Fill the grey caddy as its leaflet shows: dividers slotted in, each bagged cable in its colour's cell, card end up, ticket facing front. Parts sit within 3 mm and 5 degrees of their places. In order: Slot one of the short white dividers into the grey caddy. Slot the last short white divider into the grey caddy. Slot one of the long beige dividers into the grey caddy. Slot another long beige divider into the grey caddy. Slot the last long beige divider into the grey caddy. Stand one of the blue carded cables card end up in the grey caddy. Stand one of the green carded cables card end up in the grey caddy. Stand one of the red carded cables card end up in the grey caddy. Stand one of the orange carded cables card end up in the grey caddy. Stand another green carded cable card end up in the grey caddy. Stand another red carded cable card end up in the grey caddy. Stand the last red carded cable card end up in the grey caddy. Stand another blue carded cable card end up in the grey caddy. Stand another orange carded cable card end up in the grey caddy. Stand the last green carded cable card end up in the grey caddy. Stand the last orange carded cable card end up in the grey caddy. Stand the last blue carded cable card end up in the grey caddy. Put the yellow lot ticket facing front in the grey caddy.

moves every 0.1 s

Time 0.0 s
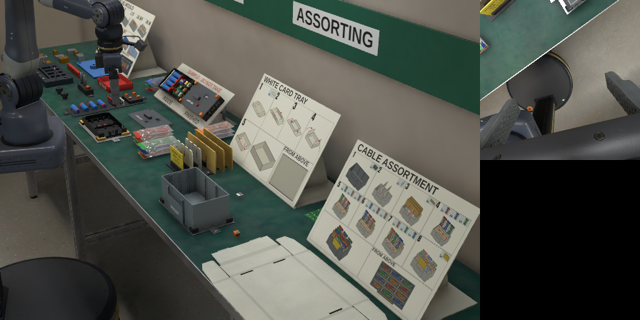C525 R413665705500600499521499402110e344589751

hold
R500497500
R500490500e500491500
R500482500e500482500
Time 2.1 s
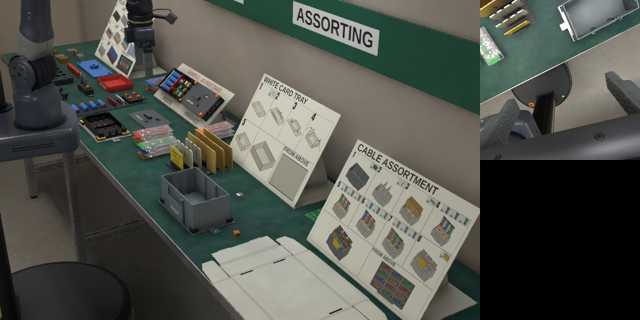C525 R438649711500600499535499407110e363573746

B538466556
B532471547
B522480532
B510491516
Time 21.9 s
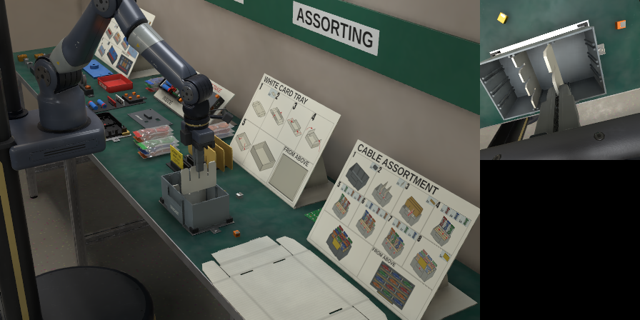C525 R472709673501600500550500413002e417599712

R499516500
R500520501
R500524501499500500500
R499527500
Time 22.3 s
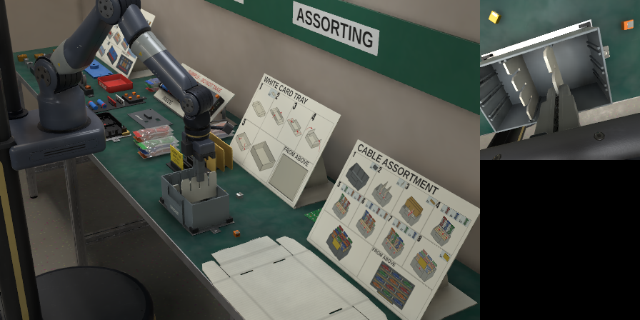C525 R472718673500600500550499413002e420603710

R499525500
R499520500
R499515501
R499509501
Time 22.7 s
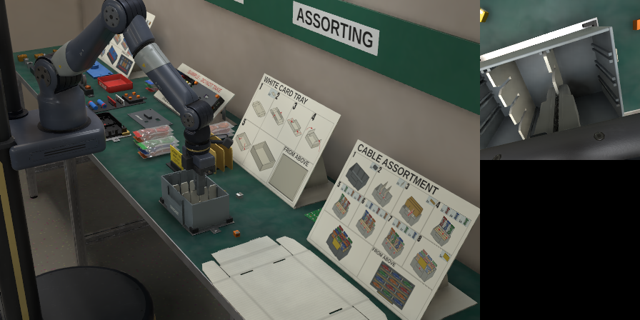C525 R472727673501600499550499413002e423608708

R500504501
R500501500
hold
hold
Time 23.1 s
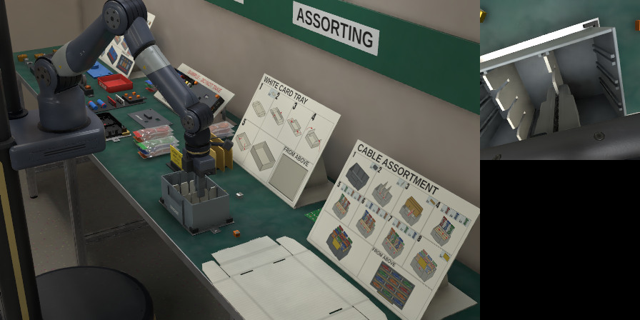C525 R472728673501600499550499413002e423609708

R499500501500500500514
hold
hold
hold
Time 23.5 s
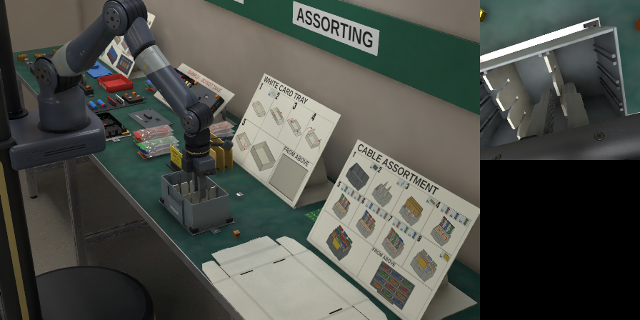C525 R472729673501600499550499413016e423609708

hold
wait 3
R499493500
R499484500
R499480504500498500500
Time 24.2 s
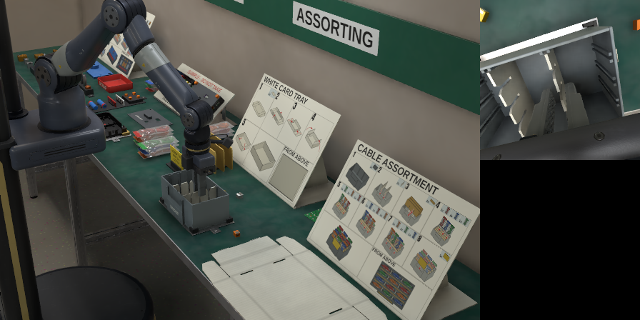C525 R472725673501600499550499413016e422607708

R499483511500494500500
R498485523500490500500
R498484534500485500500
R497482541500482500500
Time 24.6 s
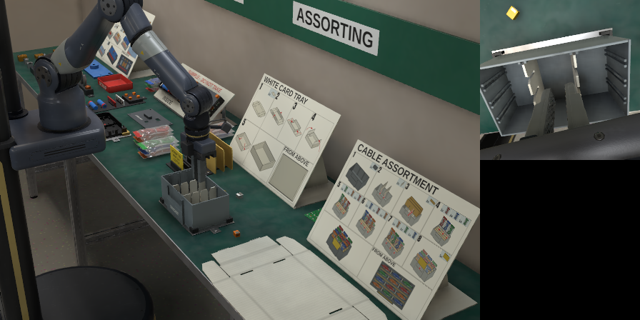C525 R471718682501600499562499422016e420600715

R497483543500481500500
R497485541500481500500
R497487539500482500500
R498488537500482500500
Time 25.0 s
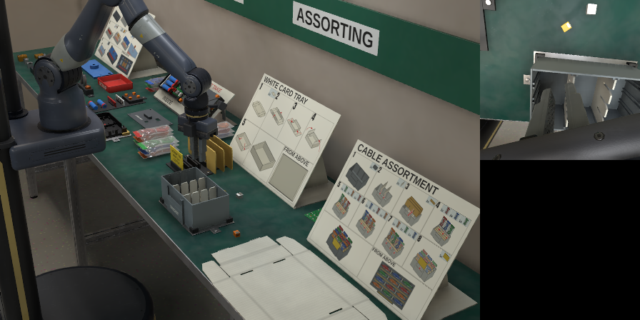C525 R471712700501600499581499442016e416593726

R498490537500481500500
R498493535500481500500
R498494534500481500500
R499496533500482501500
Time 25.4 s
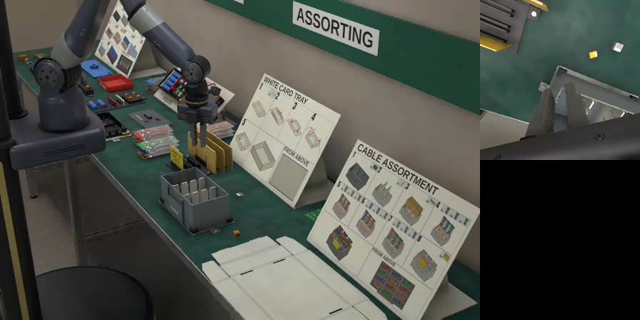C525 R470708716501600499595498468016e414588734

R499498533501482501500
R499500532501482500500
R499502532500481500500
R500504533500481500500
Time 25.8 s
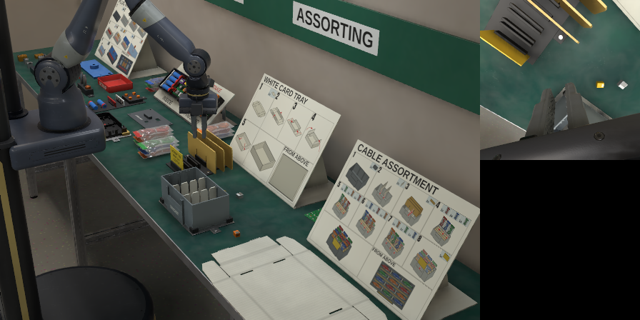C525 R470708729501600499600499492016e414587741

R499506533501482500500
R498508533501482500500
R499510534501482500500
R499513535501482500500
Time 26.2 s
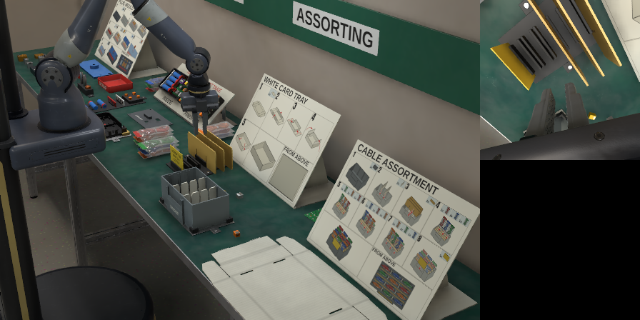C525 R470712745501600500597499524016e416588748

R498518535500481500500
R498523529500483500500
R498527518501487500500
R499527509501491500500
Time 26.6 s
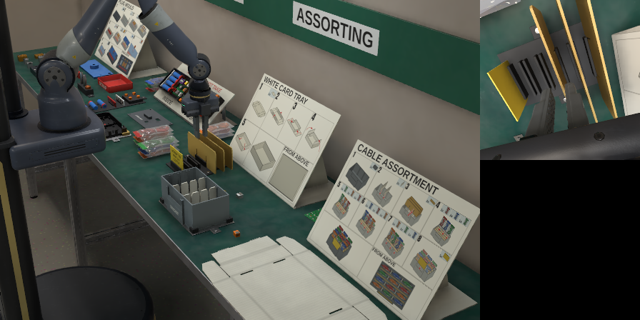C525 R470722758500600500588500547016e422593755

R499523503
R500515500
R500506500
hold
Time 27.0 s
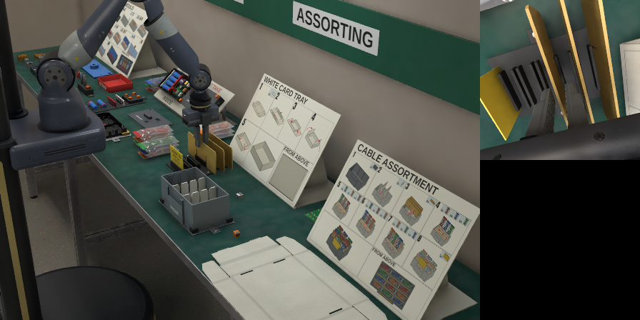C525 R470729759500600500587500550016e427598756

hold
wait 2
R499500499
R499500498
hold
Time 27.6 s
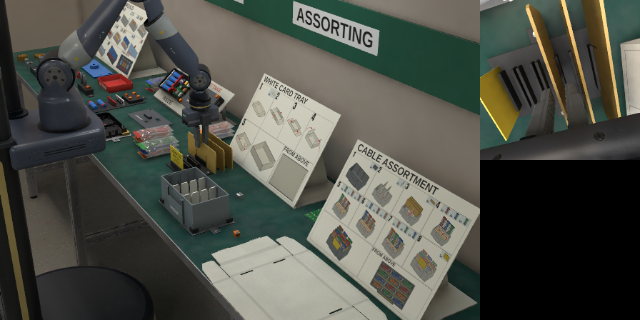C525 R470729758500600500587500550016e427598755

hold
hold
R500499500500500500484
hold
hold
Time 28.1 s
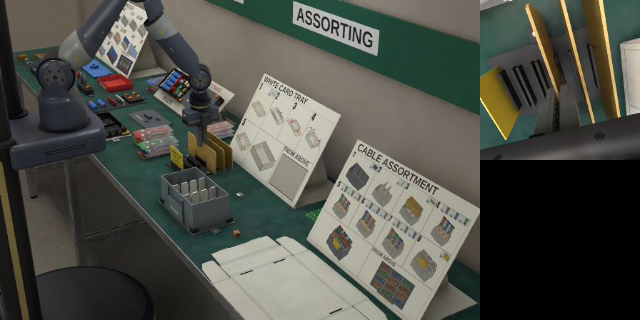C525 R470729758500600500587500550003e427598755

hold
hold
hold
R499489499
R499479498
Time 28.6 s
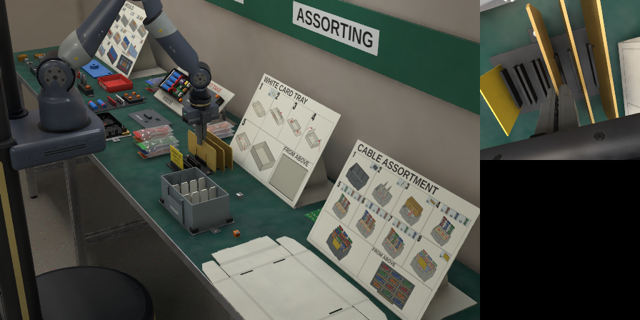C525 R470726758500600500587500550002e426596755

R499478489
R500482477
R501481464
R501479455
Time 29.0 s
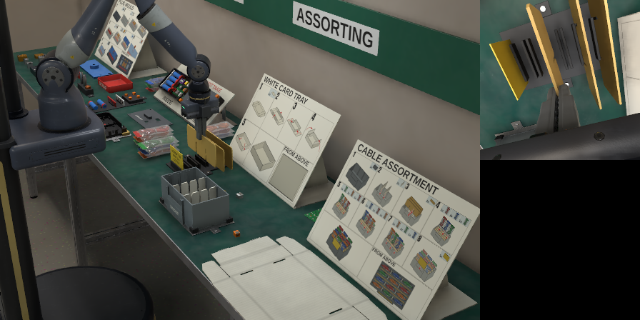C525 R470717746500600500587499550002e420591750

R502478452
R503477452
R503477451500499500500
R503478451
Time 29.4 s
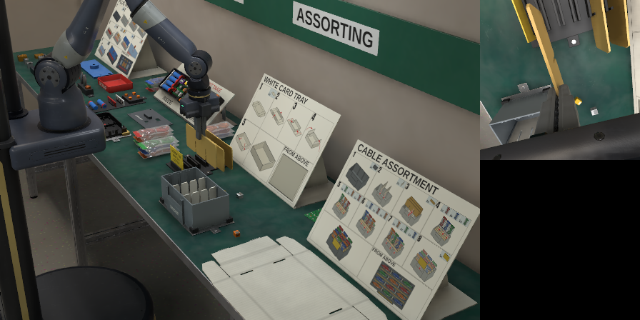C525 R471708725500600501586499551002e415588739

R504479449
R504481449
R504486449
R504490447
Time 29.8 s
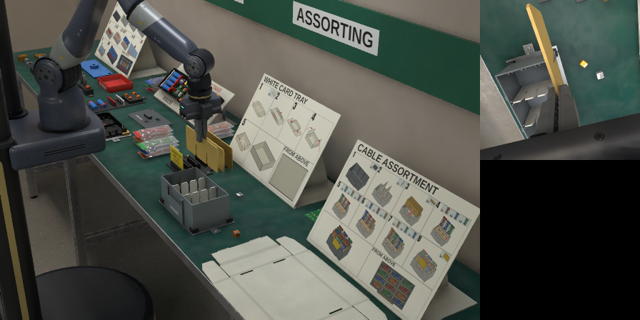C525 R473700702500600501586500551002e412588730

R503497448
R503504452
R502513467
R500518482
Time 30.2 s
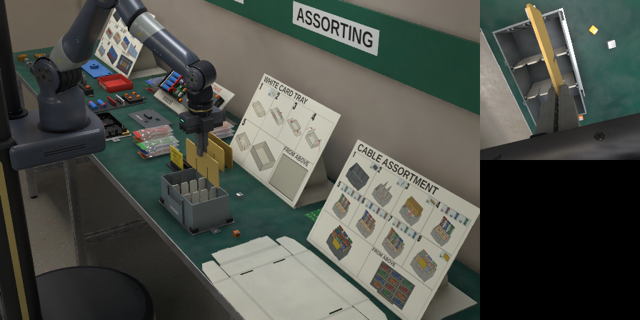C525 R474704684500600501586500551002e415594720

R500512494
R500503499
hold
hold
hold
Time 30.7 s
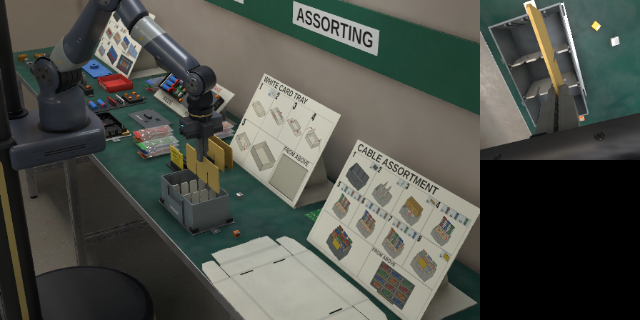C525 R474706683500600500586500551002e416595718

hold
hold
R499499502
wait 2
R500500500
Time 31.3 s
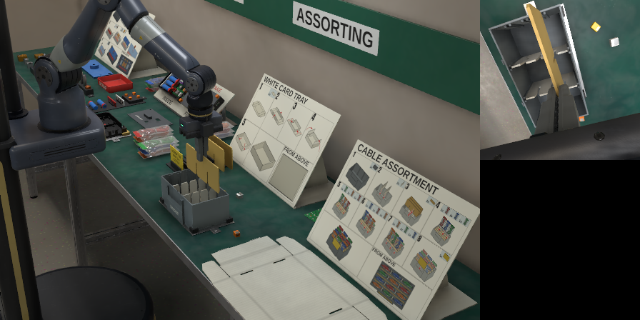C525 R474706684500600500586500551002e416595718

hold
R499502500
R499507501
R499511501500501499500
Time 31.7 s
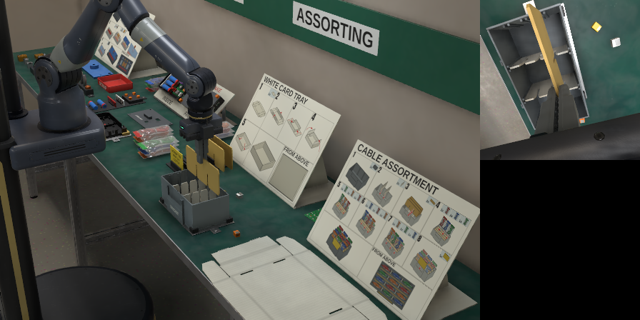C525 R474708684500600500586500550002e417596718

R500512501
R499514500
R499518500
R499523501
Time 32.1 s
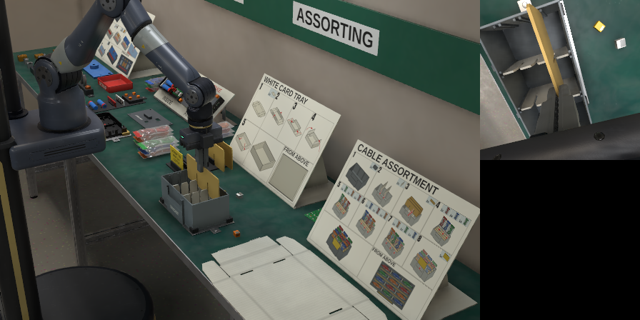C525 R474715684501600500587499550002e419599716

R500526501
R500525500
R500522500
R499517500
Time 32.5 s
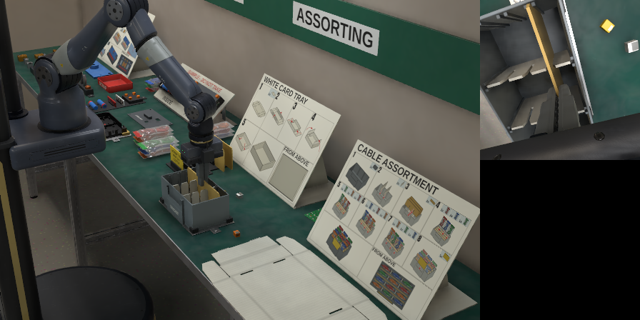C525 R474726684501600500587499550002e424605714

R499512501
R499506501
R499502501
hold
hold
R499499500
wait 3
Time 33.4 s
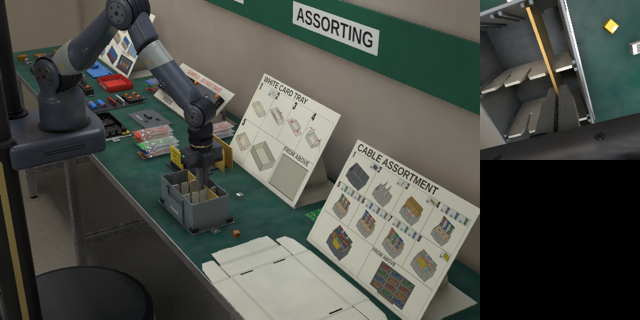C525 R474728684501600500587499550002e425607713

R500500501500500500514
hold
hold
R499499500
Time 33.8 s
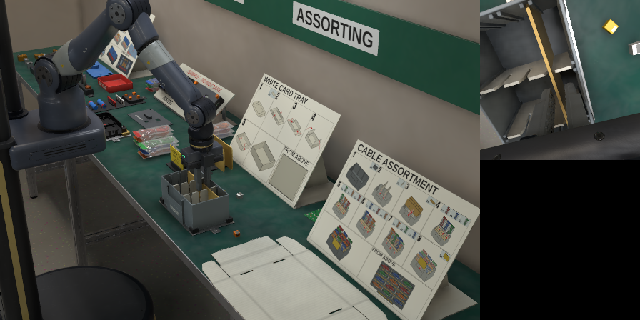C525 R474729684501600500587499550016e425607713

hold
hold
R499495500
R500487500
R499482504
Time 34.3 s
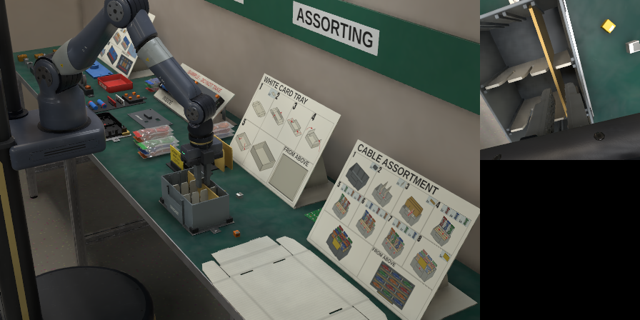C525 R474725684501600500587499550016e424605714

R499484514
R498488526
R498489539500500501500
R498489548
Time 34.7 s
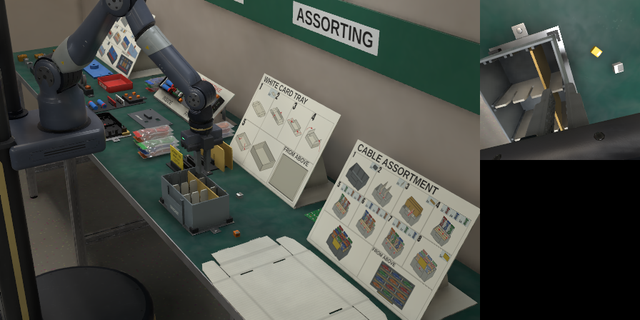C525 R473720697500600500587500550016e422599721

R498489552499499500500
R499490553
R500492553
R502496553501500501500
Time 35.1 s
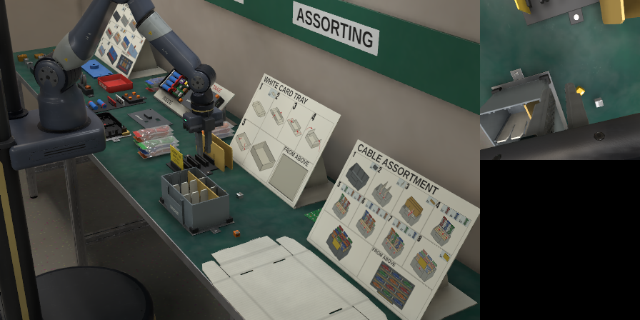C525 R474716720500600499586500551016e420593734

R503501553
R504506553
R503509552
R502511551
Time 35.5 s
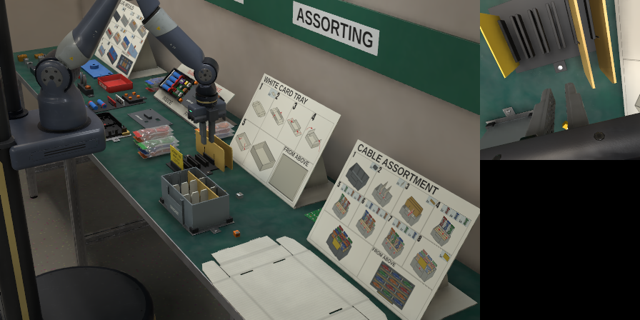C525 R476718741500600499586501551016e423594746

R501511550
R500511545
R499511533
R500511521
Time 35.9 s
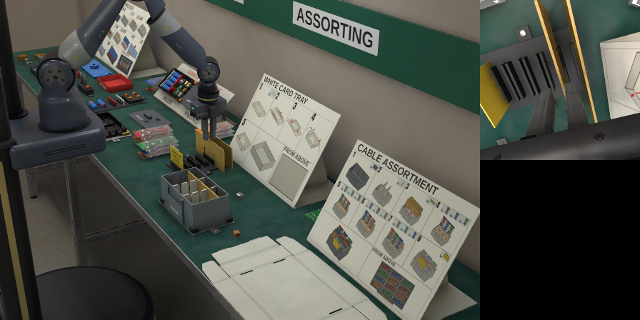C525 R476724761500600500586501551016e426597756

R500514509
R500515502
R500509499
R499502499500501499500
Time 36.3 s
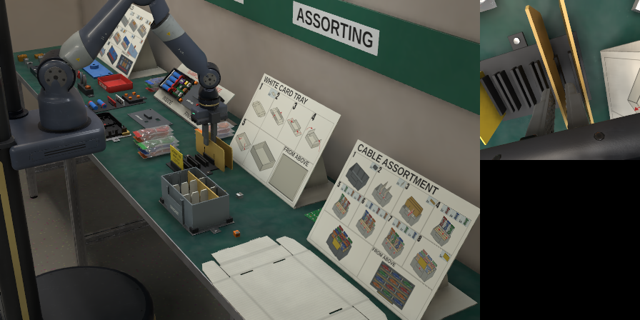C525 R477729763500600500586500551016e430601758

hold
R499499500500500500500
R500499500
hold
